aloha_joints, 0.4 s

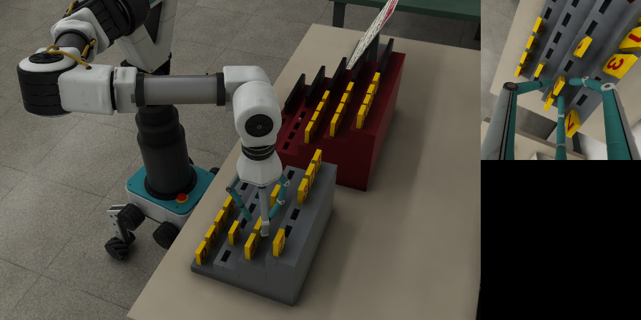R joints 123 55 -117 96 105 -84 28, 623 -367 936, 0 1 -100, 99 15 0, 40, tips 0 -26 200, 23 13 200, -23 13 200. Torso joints 271. Base. Camera 984 -941 1772, -41 59 -70, 85 53 -5
[2.148, 0.953, -2.040, 1.674, 1.830, -1.470, 0.493, 0.23, 0.000, -0.026, 0.200, 0.023, 0.013, 0.200, -0.023, 0.013, 0.200, 0.271, 0.000, 0.000, 0.000]

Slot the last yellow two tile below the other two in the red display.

[2.123, 0.960, -2.046, 1.680, 1.805, -1.445, 0.494, 0.23, 0.000, -0.026, 0.199, 0.023, 0.013, 0.200, -0.023, 0.013, 0.200, 0.271, 0.000, 0.000, 0.000]
